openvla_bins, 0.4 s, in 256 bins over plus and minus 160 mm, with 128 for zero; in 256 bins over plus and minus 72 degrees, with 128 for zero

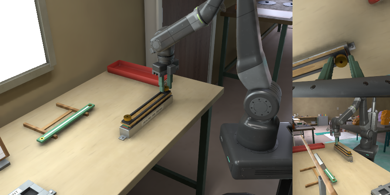R 84 -44 1350, 3 87 49, 77 -33 55, 34. Base. Camera 705, -3 -87 -49

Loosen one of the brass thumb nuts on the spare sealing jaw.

128 128 128 131 202 170 79 128 128 128
